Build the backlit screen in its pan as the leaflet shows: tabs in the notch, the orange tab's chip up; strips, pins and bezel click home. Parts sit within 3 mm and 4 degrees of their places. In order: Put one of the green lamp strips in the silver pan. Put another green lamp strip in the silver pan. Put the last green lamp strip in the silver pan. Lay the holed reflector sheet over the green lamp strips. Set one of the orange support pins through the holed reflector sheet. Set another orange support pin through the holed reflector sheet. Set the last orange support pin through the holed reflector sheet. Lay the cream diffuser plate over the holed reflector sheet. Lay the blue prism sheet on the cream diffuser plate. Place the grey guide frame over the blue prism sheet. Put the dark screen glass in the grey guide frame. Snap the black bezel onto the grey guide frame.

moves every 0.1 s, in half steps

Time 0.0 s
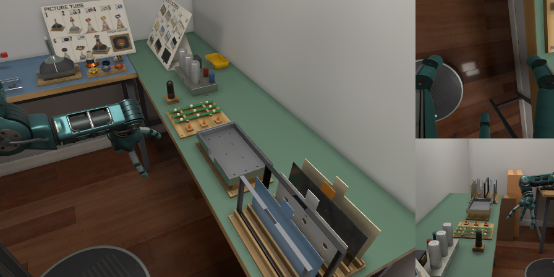C540 R441658422518593532596491473148t500416653i573542653m427542653e394587364

hold
R499486502503498497500t500506500i495497500m505497500
R501466503509498493500t500512500i490494500m510494500
R502444505517496489500t500511500i490494500m510494500
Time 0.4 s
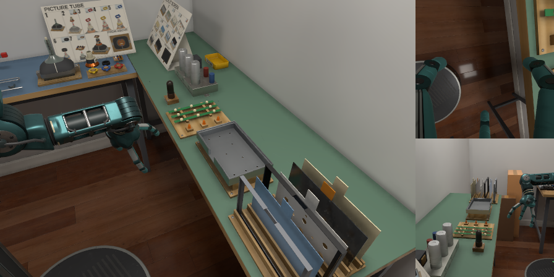C540 R442653423521591536596489474134t500424653i565538653m435538653e392587363

R504426508523494485500t500509500i491495500m509495500
R504414508526492482500t500506500i491495500m509495500
R503410510526492482500t500505500i491495500m509495500
R505420510523494485500t500505500i491495500m509495500
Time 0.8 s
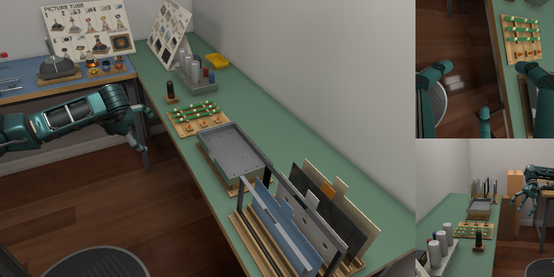C540 R442635425529580553595481476113t500433653i555532653m445532653e385586359

R504438508518496487500t500507500i491495500m509495500
R502462505512496492500t500508500i491495500m509495500
R499482502506498496500t500508500i490494500m510494500
Rt500508500i490494500m510494500
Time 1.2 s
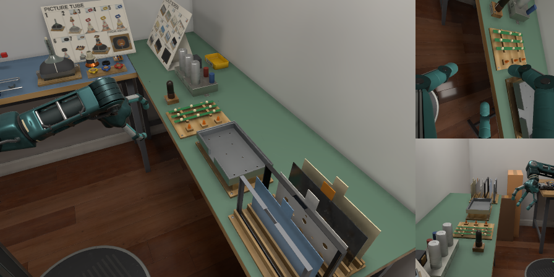C540 R443627426532574559595478477090t500442653i544526653m456526653e382586358

Rt500508500i490494500m510494500
Rt500508500i490494500m510494500
Rt500508500i489494500m511494500
Rt500511500i489494500m511494500 B501500500
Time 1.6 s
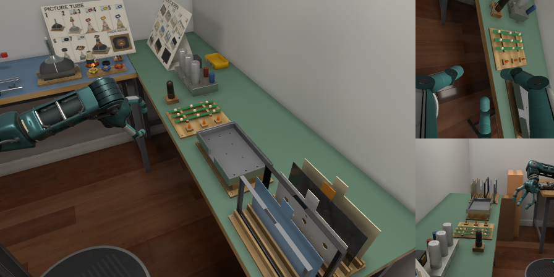C540 R443627426532574559595478477065t500452653i532519653m468519653e382586358

Rt500512500i489493500m511493500 B509500500
Rt500512500i489493500m511493500 B523500500
Rt500513499i495497499m505497499 B539500500
Rt500513499i494497499m506497499 B550500500
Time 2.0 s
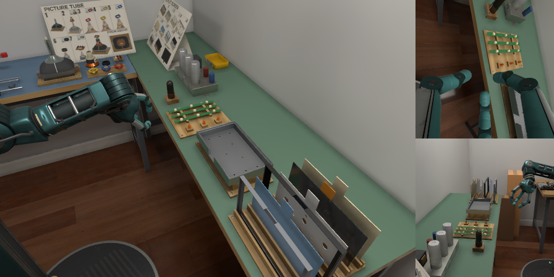C540 R450627433532574560595478477038t500467653i522512653m478512653e388586365

R510506508t500513500 B557500500
Rt500504498i492495497m508495497 B559500500
Rt500517491i474485485m526485485 B557500500
Rt500503501i500500501m500500501 B549500500
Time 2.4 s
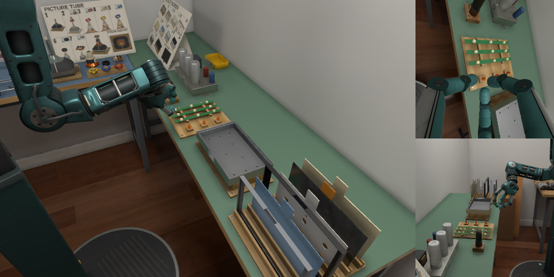C540 R468628452531574559595478477006t500482648i507504646m493504646e406586382

Rt500512497i490494495m510494495 B537500500
Rt500492505i512507506m488507506 B522500500
Rt500496502
hold
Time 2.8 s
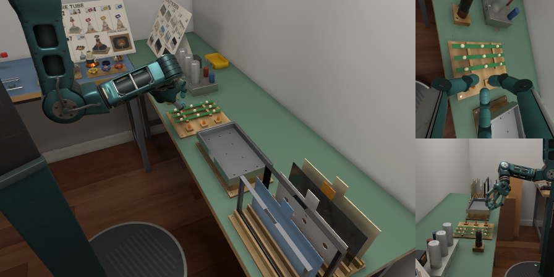C540 R474628458531574559595478477021t500479652i516509651m484509651e413586390

hold
hold
hold
hold
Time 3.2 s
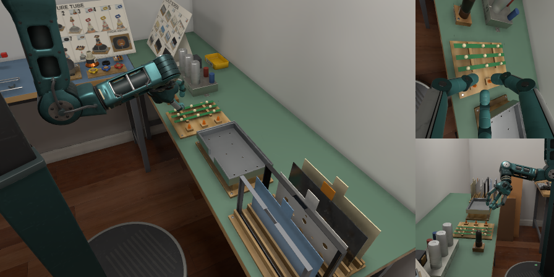C540 R474628457532574559595478477026t500479652i518511652m482511652e413586389

hold
hold
hold
R498502499
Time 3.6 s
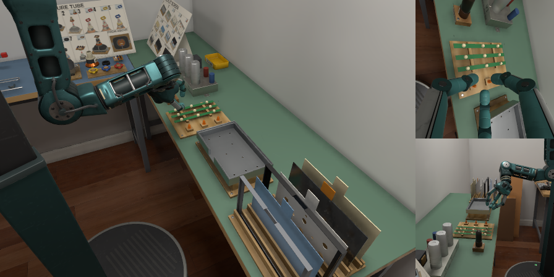C540 R473627457532574559595478477026t500479652i518511652m482511652e413586390

R502514501e500514500
R502528501e500528500
R502532501e500536500
R500522500e500526500
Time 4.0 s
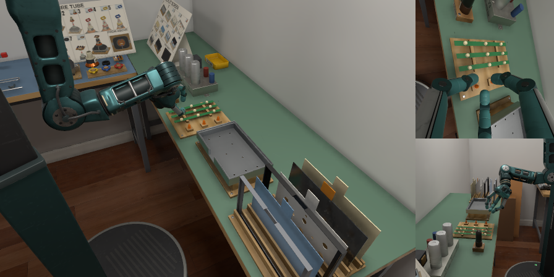C540 R474633457532574559595478477026t500479652i518511652m482511652e413591390

hold
hold
hold
R500502500
hold
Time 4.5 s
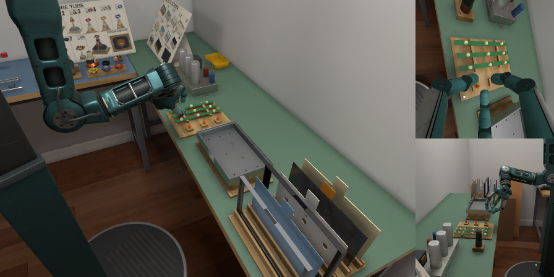C540 R474633457532574559595478477026t500479652i518511652m482511652e413592390

R503504503497500501500
R508510512493500506500
R518518521487500512500
R525528531479500518500
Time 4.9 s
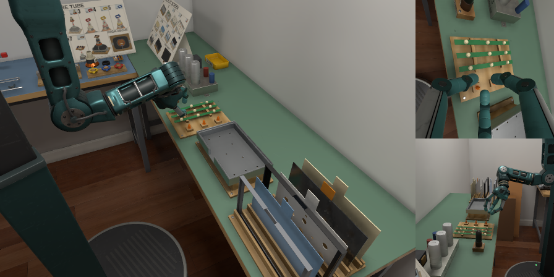C540 R475636459528578556596481478026t500479652i518511652m482511652e418593392

R531532537475500523500
R534532540472500524500
R534532540472500524500
R532530542472498524500
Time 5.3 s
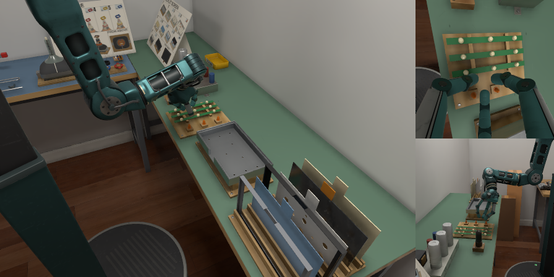C540 R482643467515591539598493480026t500479652i518511652m482511652e436591404

R530530539472500524500
R528526538473500522500
R525524535473500520500
R520518527479500516500
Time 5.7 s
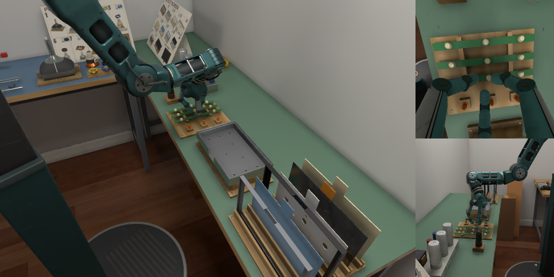C540 R487649474499598519598505481026t500479652i518511652m482511652e454583419

R511512517485500512500
R504506506
hold
hold
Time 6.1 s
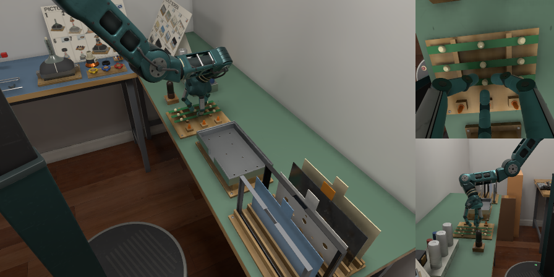C540 R489651477494599513598508480026t500479652i518511652m482511652e460578425

hold
R500504500501494498500
R500508500501486498500
R500514500501482498500
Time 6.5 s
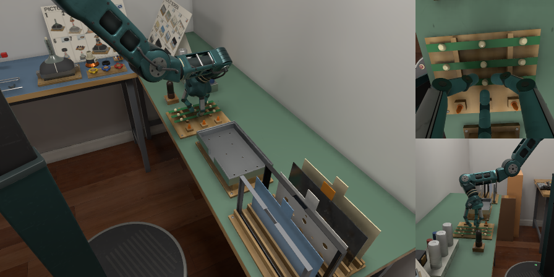C540 R489652476494599513599508485026t500479652i518511652m482511652e461578426

R500516500501482498500t500503500i498499500m502499500
R498518499501488498500t500505500i496498500m504498500
R500514500
R500508500t500505500i496498500m504498500
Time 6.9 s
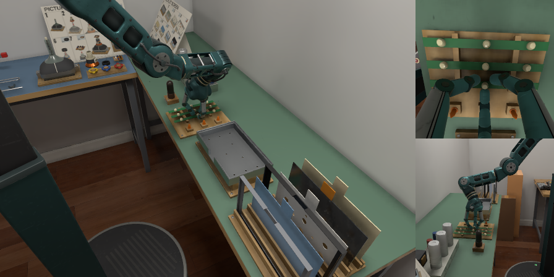C540 R489655476494599513600507494019t500483652i516509652m484509652e462576428

R500502500500502500500t500505500i496498500m502499500
R500502500t500505500i496498500m499500500
R500502500500502500500t500506500i496497500
R500504500500502500500t500506500i495497500
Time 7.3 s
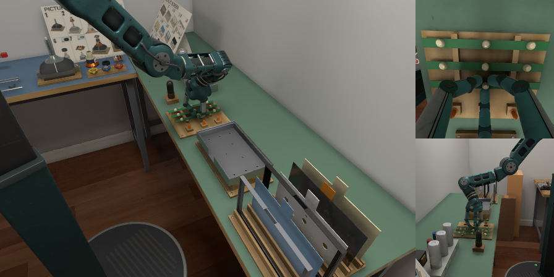C540 R489655477494599513600507493014t500487653i512507653m484509653e463576428

R501504498500504500500t500507500i495497500
Rt500507499i495497500
Ri494497499
R501498498500502500500t500505498i496498498m504498499
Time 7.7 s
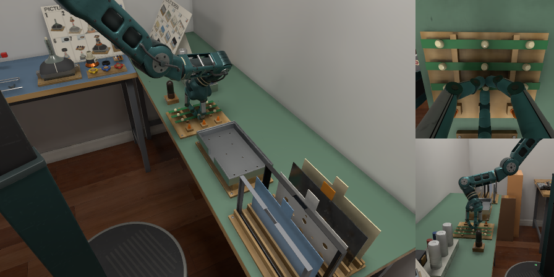C540 R489655476495599513599507491009t500492654i508505654m482511653e462576427

R501494498500504500500t500508496i492495495m510494496
R502484494499508502500t500511493i487493491m515491492
R509472488499516502500t500508495i490494493m511494494
R514464480500524500500i491495494m510494495
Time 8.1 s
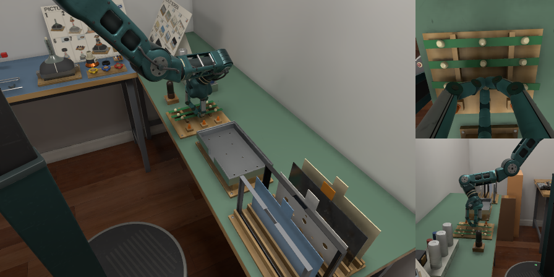C540 R490652475495599513599507485005t500494652i507504652m484509652e461578425

R519462473500532500500t500506497i493496495m507496497
R523464468500536500500t500505497i494496496m506496497
R525466462500538500500
R528470459500540500500
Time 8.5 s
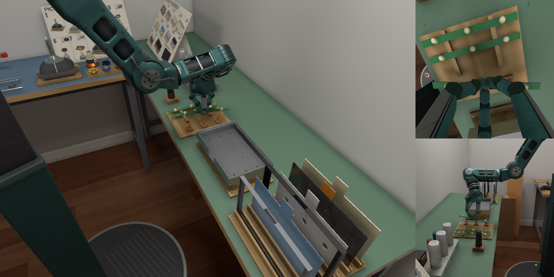C540 R495644469498599514592507461005t500494652i507504652m484509652e457583417

R531472458500540500500
R534476455500538500500
R535480451500538500500
R537484447500540500500
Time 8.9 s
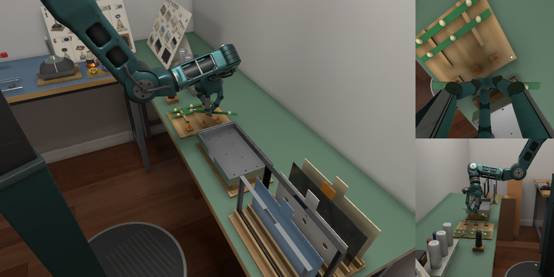C540 R502638459502599514577508436005t500494652i507504652m484509652e455586410

R537486446500540500500
R540490444498538499500
R540492444498538499500
R538496444500538500500
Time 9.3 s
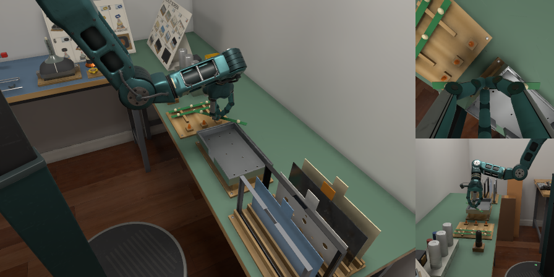C540 R510636447506599513555507417005t500494652i507504652m484509652e454587405

R539498442500540500500
R539500442500540500500
R538502444498538499500
R535506445498538499500
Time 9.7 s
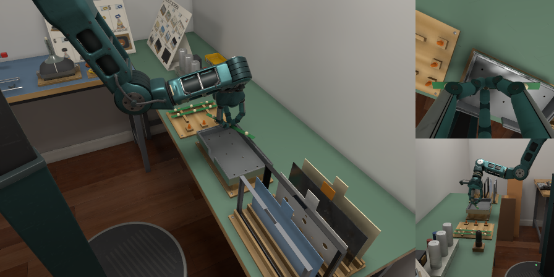C540 R518636435509599511529508405005t500494652i507504652m484509652e454587400

R535508447500538500500
R532508448500538500500
R529512451498536499500
R524520460498530499500
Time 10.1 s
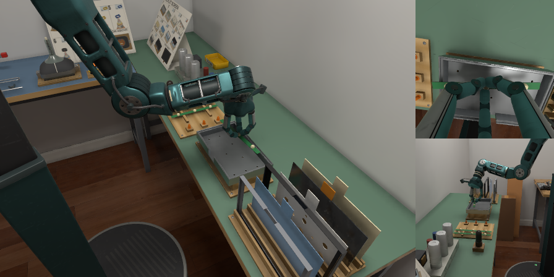C540 R525638424511599508502507400005t500494652i507504652m484509652e453587397

R517528470501522498500
R510530485501514498500
R503528492
R501516498
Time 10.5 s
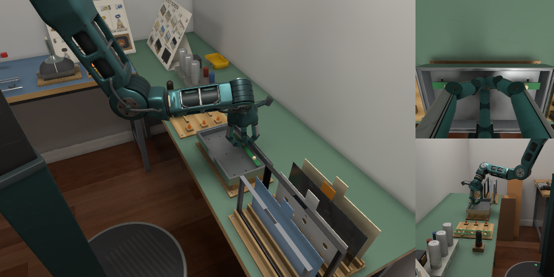C540 R528644419513599506490508401005t500494652i507504652m484509652e453588396

hold
hold
R500500504
R500504504499500502500
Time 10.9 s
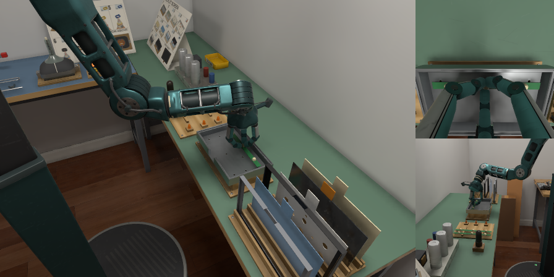C540 R528645420513599506490508401005t500494652i507504652m484509652e453588396

R502506505
R502506505
R501506503
R500508500
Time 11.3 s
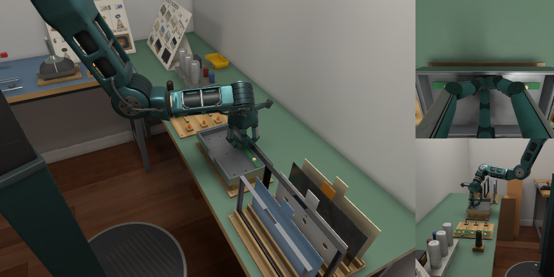C540 R528646420512599506490507401005t500494652i507504652m484509652e454587396

R500508500
R500506500
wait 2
Rt500504498i495497497m505497498
Rt500501499i498499499m502499499
Rt500499500i501500500m499500500
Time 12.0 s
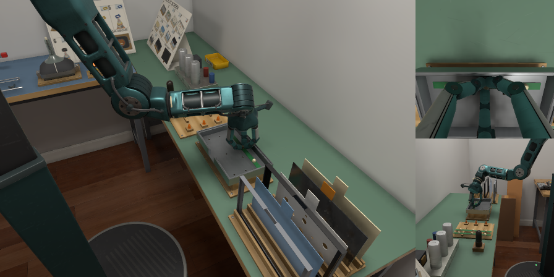C540 R528647420512599506490507401006t500494652i508504652m484509652e454587396

Rt500499500i501501500m499501500
Rt500498500i502501500m498501500
Rt500498500i502501500m497501500
Rt500493500i506504500m494503500
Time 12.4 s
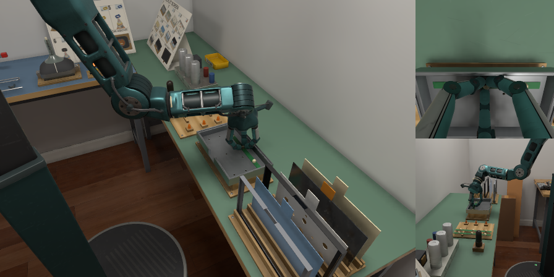C540 R528647420512599506490507401010t500491652i509505652m483510652e454587396

Rt500491500m493504501
Ri505503500m493504501
Rm493504501
Rt500498500i503502500
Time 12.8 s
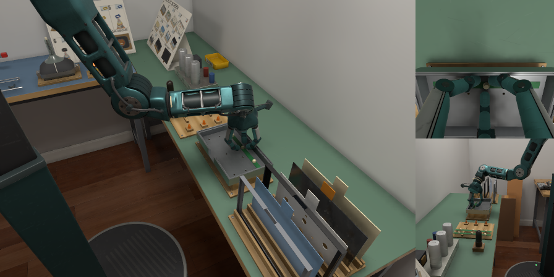C540 R528647420512599506490507401023t500483652i514508652m478513652e454587396

R500498500499500502500i503502501m495503501
R500492500499500504500t500502500i500500501m499501501
R501488498497498509500t500504500i497498501m502499501
R500488496493498514500m504498500
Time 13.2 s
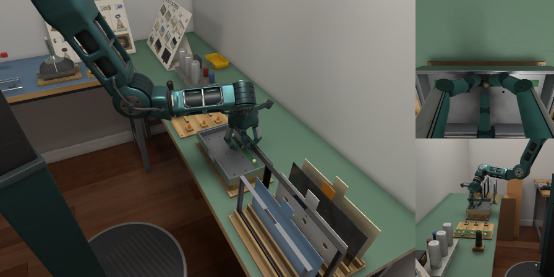C540 R528646420509600505490506401025t500484652i515509653m475515652e456587396

R498492495493500514500t500504500i495497500m504498500
R497498497493500512500t500504501i495497500m505497500
Rt500504500i495497499
R500504500t500505500i495497499m504497500
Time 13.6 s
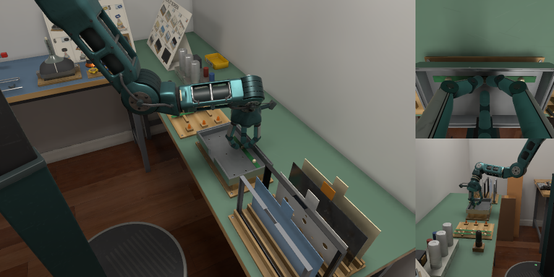C540 R528645419500600500490500400014t500489653i509505653m480512653e460585397

R500508500t500506500i495497500m505497500
R500510500
R500516500t500504500m505497500
R498524499t500500499i500500499m505497500
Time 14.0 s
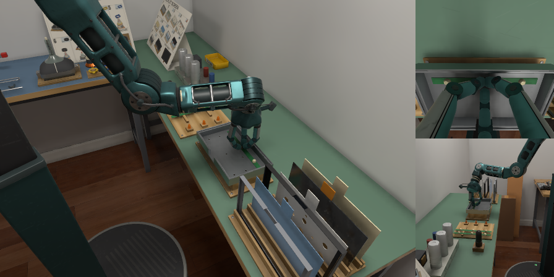C540 R528646419501600500490500400004t500493653i506503653m485509653e460585397

R496528499m505497500
R496532499m505497500
Rt500502499i498499499m503498498
Rt500505498i493496497m507496495
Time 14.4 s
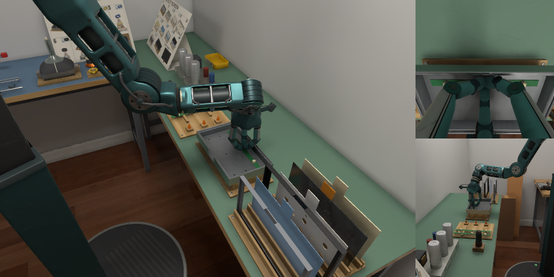C540 R528648419501600501490501400002t500493652i506504651m488507653e461584397

hold
hold
R494512498m507496497
R494496500
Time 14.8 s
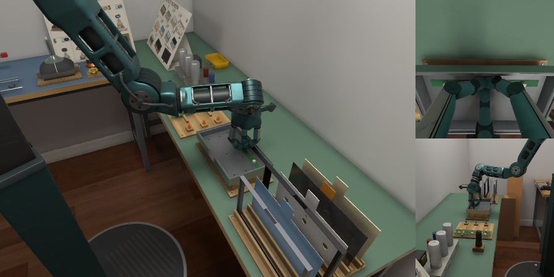C540 R528647419501600501490501400001t500493651i506503651m489506651e460584397

R491480507499498504500
R484464520499496502500t500504498i495497497m502499499
R471458543497492501500t500499500i500500499m499501500
R462464563496486500500t500494501i505503500m495503501
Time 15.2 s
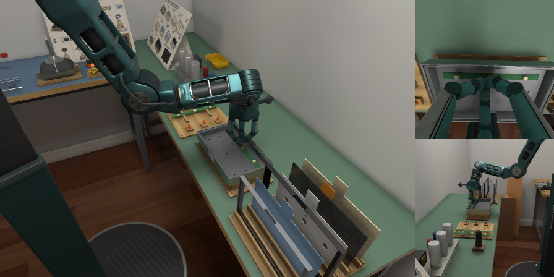C540 R525641424500600499493499400000t500493652i506504652m491505651e458586399

R454474579496482500500t500489500i509505500m490506501
R450482588496480500500t500487500i511506500m488507501
R448486594496478500500t500490500m492504501
R444486592496478500500m497501501
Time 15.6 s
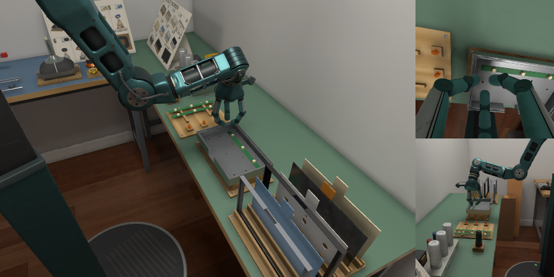C540 R515637442500600495508495400024t500480652i516509652m480511652e454587405

R442484592496480500500m501499501
R443484592496480500500
R443484592496478499500
R443484592496478499500
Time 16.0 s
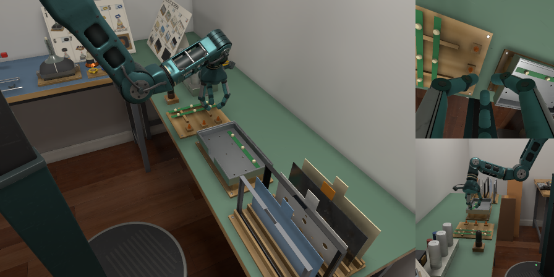C540 R502633461502600492523491403026t500479652i518511652m481511653e451586413

R443484592496480500500
R442482592496480500500
R443484585498480499500
R445484580498482499500
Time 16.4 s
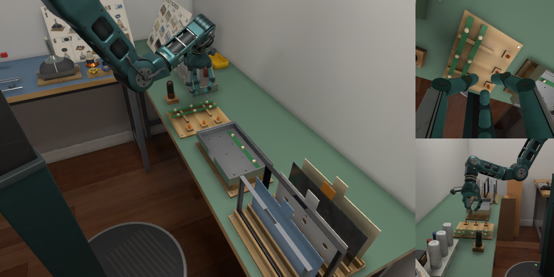C540 R490630480504599489538488408026t500479652i518511652m481511653e450584423

R456486567498484499500
R466490551498488499500
R481496527
hold
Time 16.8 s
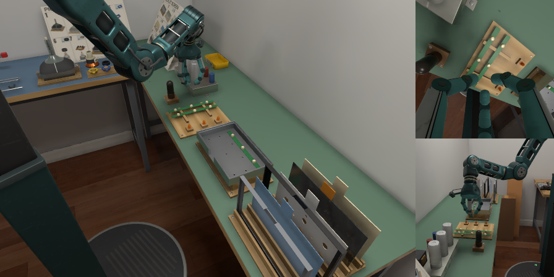C540 R482628491506599487545486412026t500479652i518511652m481511653e449581430

hold
hold
hold
hold
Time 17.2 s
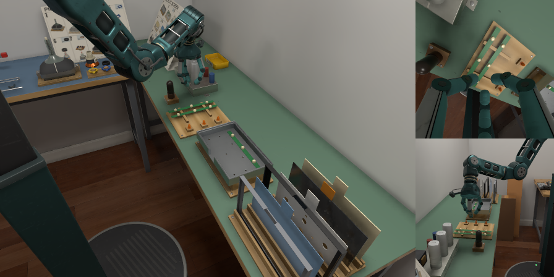C540 R482628491506599488545486412026t500479652i518511652m481511653e449581430

R500508500e502508501
R500522500e502524501
R500540500e500538500
R500550500e500544500
